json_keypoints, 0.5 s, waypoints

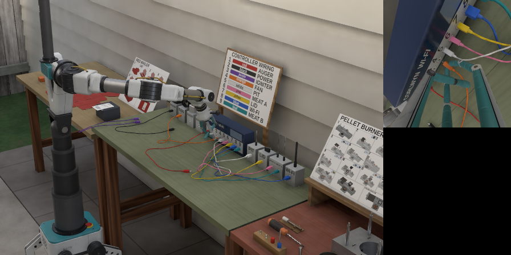R 717 -353 50, 42 3 -91, -90 -7 -42, 38, tips 0 53 154, 10 5 201, -10 5 201. Base. Camera -788 -2753 1330, 45 80 -40, 87 -50 0
{"arm": {"points": [666.6, -357.2, 158.5, 743.2, -351.5, 61.9, 691.0, -355.3, 37.5], "thumb": [0.0, 53.2, 154.5], "index": [10.0, 5.5, 201.4], "middle": [-9.9, 5.2, 201.0]}, "base": [0.0, 0.0, 0.000]}

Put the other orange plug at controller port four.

{"arm": {"points": [678.2, -355.0, 159.9, 748.5, -349.5, 60.5, 710.3, -352.7, 42.4], "index": [-6.6, 3.9, 196.1], "middle": [6.1, 3.5, 195.8]}, "base": [0.1, 0.0, 0.000]}
